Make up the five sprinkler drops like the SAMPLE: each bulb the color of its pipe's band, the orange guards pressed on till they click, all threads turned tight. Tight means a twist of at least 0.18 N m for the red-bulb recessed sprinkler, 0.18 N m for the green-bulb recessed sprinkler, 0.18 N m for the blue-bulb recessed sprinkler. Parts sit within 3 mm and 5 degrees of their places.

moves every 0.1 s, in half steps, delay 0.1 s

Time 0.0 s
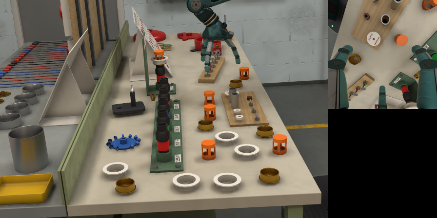C521 R544633719500600500400500497148t500416653i573542653m427542653e588550721

hold
E502490
E507468
E512445
E514436
E511450
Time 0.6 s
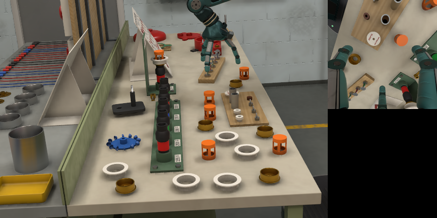C521 R544633719500600500400500497148t500416653i573542653m427542653e588550721

hold
hold
hold
hold
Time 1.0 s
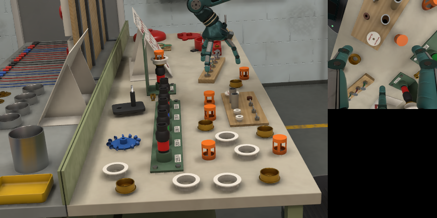C521 R544633719500600500400500497148t500416653i573542653m427542653e588550721

hold
hold
R492502499499490504500t500502500i499499500m501499500
R486504500501478508500t500507500i494497500m506497500
R482504499500466510500t500512500i490494500m510494500
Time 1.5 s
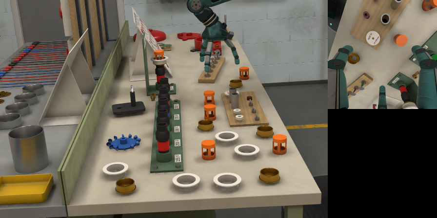C521 R543634719498600500400498492148t500417653i572542653m428542653e588550720

R484504497501456508500t500511500i490494500m510494500
R488502498503444507500t500508500i491495500m509495500
R496500497504434503500t500505500i491495500m509495500
R508498499505430497500t500504500i491495500m509495500
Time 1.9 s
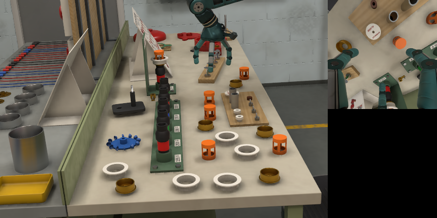C521 R540634718493600499413493452120t500431653i559534653m441534653e591555717

R516496501505430493500t500505500i491495500m509495500
R518496501505430493500t500507500i491495500m509495500
R518496501503428492500t500508500i490494500m510494500
R512498502503428494500t500509500i490494500m510494500
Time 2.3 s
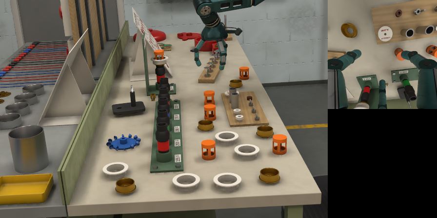C521 R544633719499600499448499415098t500438653i548528653m452528653e599564714

R504500501502428498500t500508500i490494500m510494500
R500502500500428500500t500508500i491495500m509495500
R502502498500428500500t500508500i495497500m505497500
R502500498500430500500t500509500i497498500m503498500
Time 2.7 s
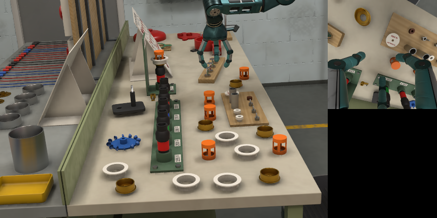C521 R544633719500600500498500400075t500448653i537522653m463522653e609571714

R504502503500430500500t500503500
R515512521500430500500t500507499i489493497m511493497
R529524542500432502500t500502500i499500500m501500500
R546536561500444502500t500505500
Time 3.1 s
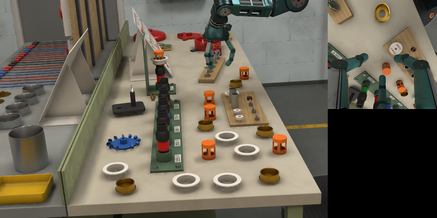C521 R546635721501600500542500409063t500455652i532518652m468518652e616577716

R558542575500456500500t500503500i505503501m495503501
R563548582500468500500
R563548582500480502500
R553542570
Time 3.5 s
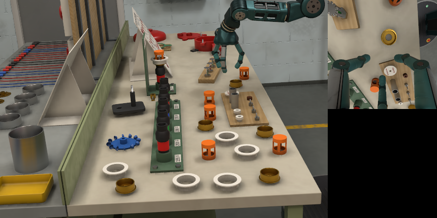C521 R558644737500600500567499426066t500458652i536521653m464521653e634585723

R543534556
R528524537502502500500
R516514523
R508506512
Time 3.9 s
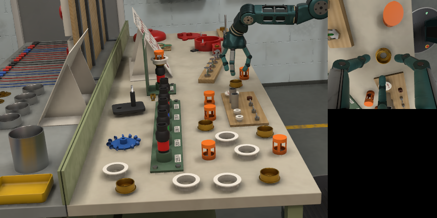C521 R566651748500600500568500427066t500458652i536521653m464521653e644587726

R505502505
R502500502
hold
hold
hold
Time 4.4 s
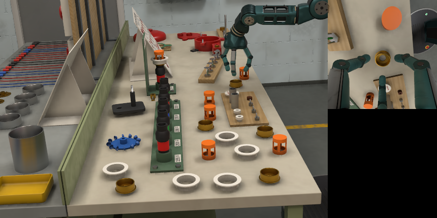C521 R567651749500600500568500427066t500458652i536521653m464521653e644587726

hold
R499516494t500501500i499500500m501500500
R498532487t500508499i490494498m510494498
R498544489t500502500i498499500m502499500
R499548494t500505499i493496498m507496498
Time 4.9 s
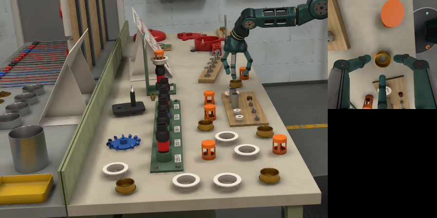C521 R567655747500600500568500427057t500462652i532518652m468518652e644587726

R501542496t500499501i502501501m498501501
R500530498
R500516500
hold
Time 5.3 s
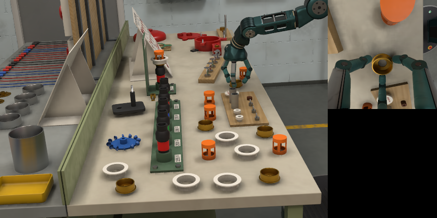C521 R567663747500600500568500427058t500462653i532518653m468518653e641587726

hold
hold
Rt500506500i495497500m505497500
hold
Rt500506500
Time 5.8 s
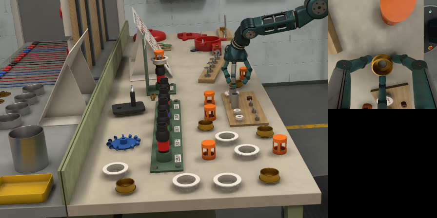C521 R567664747500600500568500427051t500466653i529517653m471517653e642587726

Rt500506500i495497500m505497500
Rt500502500i495497500m502499500
Rt500505498i494497498m506497498
Rt500511495i487492494m513492494
Rt500517493i480488490m521488490
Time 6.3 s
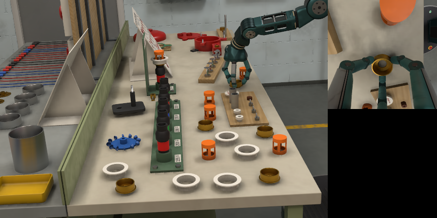C521 R567664747500600500568500427045t500469653i527515653m473516653e642587726

Rt500517493i479488490m521488490
R500496500
R500492500
R500486500t500516494
R497476493
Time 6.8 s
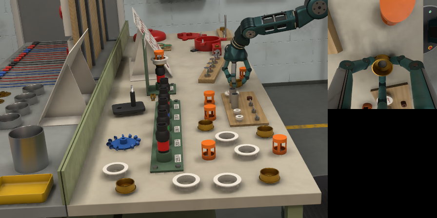C521 R567663747500600500568500427044t500470652i526515652m474515652e642587726

R492464478500496498500
R483452456500488500500
R476440437500482500500
R475436425498480500500
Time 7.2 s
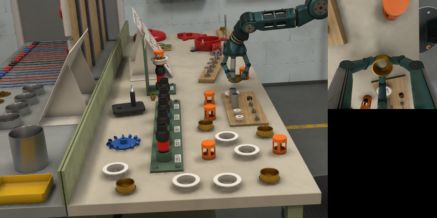C521 R564654741500600500572501431044t500470652i526515652m474515652e642587724

R471434420498478500500
R470436418500478498500
R470436418500478498500
R470436418498478500500
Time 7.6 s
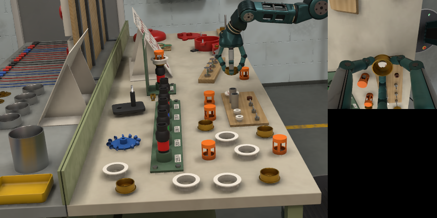C521 R558640724500600501582500443044t500470652i526515652m474515652e637586721

R470438418498478500500
R470438418498476500500
R472438418498476500500
R475444425500480500500
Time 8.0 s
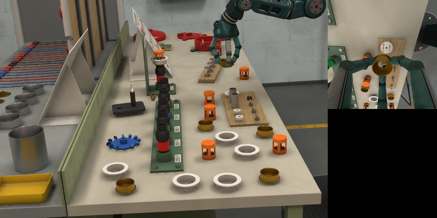C521 R552627706500600500591500458044t500470652i526515652m474515652e629583715

R478456437500484500500
R483470456498488500500
R490482474498492500500
R494488487
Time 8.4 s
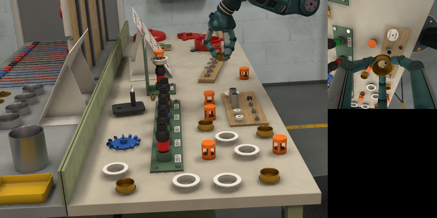C521 R548619694500600500595500468044t500470652i526515652m474515652e624580710

R499494494
R498496498
hold
hold
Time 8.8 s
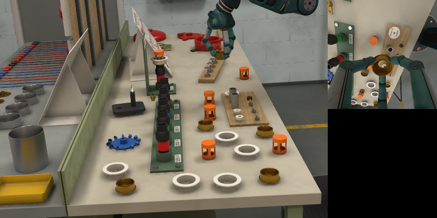C521 R547617693500600500595500469044t500470652i526515652m474515652e623579710

R500500500
R500500500500498500500
hold
hold
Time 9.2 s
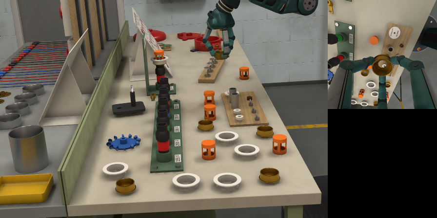C521 R547617693500600500595500469044t500470652i526515652m474515652e623579710

B503500500
B513500500
B527500500
B540500500
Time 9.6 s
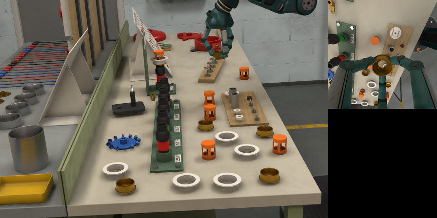C521 R545617693499600500595501469044t500470652i526515652m474515652e621579710

B551500500
B559500500
B563500500
B562500500
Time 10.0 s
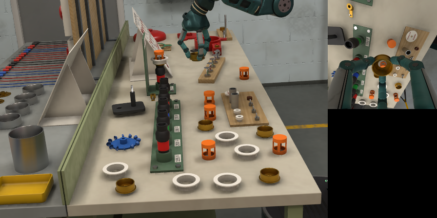C521 R518618692500600500595500469044t500470652i526515652m474515652e594579709

Ri479489490m521489491 B559500500
B552500500
B541500500
B529500500
